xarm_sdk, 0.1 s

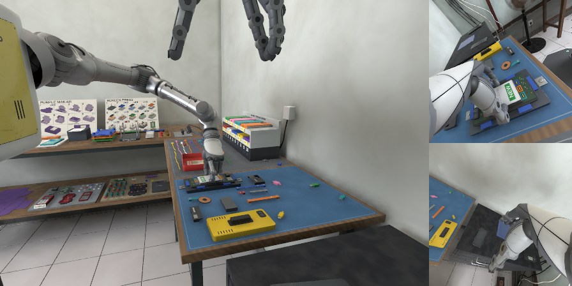R 514 -68 409, 0 0 -100, 100 0 0, 104, tips 9 -10 133, 25 112 135, 7 113 135, -11 113 131. L 495 385 28, -12 -3 -99, -27 96 0, 31, tips 14 -17 124, 16 -82 124, 7 -47 74, -11 -45 66. Base. Camera 491 -381 364, 4 97 -25, 100 -4 -2
right.set_servo_cartesian([514.5, -67.5, 408.6, -179.9, 0.2, 90.0])
right.set_gripper_position(850)
right.move_thumb(8.8, -10.0, 133.1)
right.move_index(24.9, 112.2, 134.9)
right.move_middle(6.5, 112.7, 135.3)
right.move_ring(-11.4, 113.1, 131.3)
left.set_servo_cartesian([494.7, 384.9, 27.9, 179.8, -7.0, -164.6])
left.set_gripper_position(252)
left.move_thumb(14.1, -17.4, 124.2)
left.move_index(16.5, -81.7, 123.8)
left.move_middle(6.8, -47.1, 73.9)
left.move_ring(-10.9, -44.7, 65.5)
base.move(0.0, 0.0, 0.0)

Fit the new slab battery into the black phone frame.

right.set_servo_cartesian([514.3, -67.7, 408.8, -179.9, 0.1, 90.0])
left.set_servo_cartesian([494.7, 384.3, 33.4, 179.9, -7.0, -164.6])
left.set_gripper_position(129)
left.move_thumb(15.1, -26.9, 122.7)
left.move_index(18.1, -72.7, 121.4)
left.move_middle(6.8, -48.1, 71.5)
left.move_ring(-10.8, -45.2, 64.4)
base.move(-0.2, 0.2, 0.0)
